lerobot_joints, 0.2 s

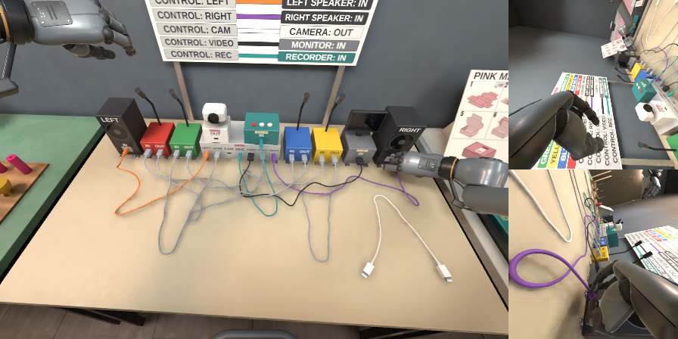R joints 58 78 -112 68 38 48 -1, 617 -456 27, 67 4 -75, 18 96 21, 0, tips 18 35 107, 25 59 109, 6 45 63, -14 43 56. L joints 61 108 -60 110 -23 27 77, 591 264 406, 75 -5 -66, -19 94 -28, 11, tips 16 -27 124, 25 -65 125, 6 -44 75, -13 -40 66. Torso joints 629. Base. Head 0 50. Camera 127 0 600, 64 0 -77, 0 -100 0
{"right_j1.pos": 57.9, "right_j2.pos": 77.7, "right_j3.pos": -111.6, "right_j4.pos": 68.0, "right_j5.pos": 38.1, "right_j6.pos": 47.8, "right_j7.pos": -1.1, "right_grip.pos": 0, "right_thumb_x.pos": 17.8, "right_thumb_y.pos": 35.4, "right_thumb_z.pos": 107.4, "right_index_x.pos": 25.1, "right_index_y.pos": 59.4, "right_index_z.pos": 108.9, "right_middle_x.pos": 5.6, "right_middle_y.pos": 45.2, "right_middle_z.pos": 63.4, "right_ring_x.pos": -13.6, "right_ring_y.pos": 43.3, "right_ring_z.pos": 56.5, "left_j1.pos": 61.1, "left_j2.pos": 107.9, "left_j3.pos": -60.2, "left_j4.pos": 109.7, "left_j5.pos": -22.8, "left_j6.pos": 26.9, "left_j7.pos": 76.5, "left_grip.pos": 11, "left_thumb_x.pos": 16.4, "left_thumb_y.pos": -27.1, "left_thumb_z.pos": 123.6, "left_index_x.pos": 25.2, "left_index_y.pos": -65.1, "left_index_z.pos": 124.6, "left_middle_x.pos": 5.6, "left_middle_y.pos": -44.0, "left_middle_z.pos": 74.7, "left_ring_x.pos": -13.1, "left_ring_y.pos": -40.0, "left_ring_z.pos": 66.3, "t1.pos": 629.4, "forward.pos": 0.0, "left.pos": 0.0, "turn_left.pos": 0.0, "pan.pos": 0.0, "tilt.pos": 50.1}

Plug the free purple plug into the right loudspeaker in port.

{"right_j1.pos": 57.2, "right_j2.pos": 75.9, "right_j3.pos": -110.8, "right_j4.pos": 65.5, "right_j5.pos": 39.0, "right_j6.pos": 48.6, "right_j7.pos": -1.9, "right_grip.pos": 0, "right_thumb_x.pos": 19.8, "right_thumb_y.pos": 46.4, "right_thumb_z.pos": 103.4, "right_index_x.pos": 24.1, "right_index_y.pos": 48.4, "right_index_z.pos": 101.9, "right_middle_x.pos": 5.6, "right_middle_y.pos": 45.8, "right_middle_z.pos": 62.7, "right_ring_x.pos": -13.6, "right_ring_y.pos": 43.2, "right_ring_z.pos": 56.5, "left_j1.pos": 61.3, "left_j2.pos": 107.5, "left_j3.pos": -60.2, "left_j4.pos": 109.3, "left_j5.pos": -23.3, "left_j6.pos": 27.1, "left_j7.pos": 77.0, "left_grip.pos": 11, "left_thumb_x.pos": 16.5, "left_thumb_y.pos": -27.0, "left_thumb_z.pos": 123.6, "left_index_x.pos": 25.5, "left_index_y.pos": -64.7, "left_index_z.pos": 124.5, "left_middle_x.pos": 5.6, "left_middle_y.pos": -43.4, "left_middle_z.pos": 74.1, "left_ring_x.pos": -13.2, "left_ring_y.pos": -40.0, "left_ring_z.pos": 66.4, "t1.pos": 628.8, "forward.pos": 0.0, "left.pos": 0.0, "turn_left.pos": 0.0, "pan.pos": 0.0, "tilt.pos": 50.1}
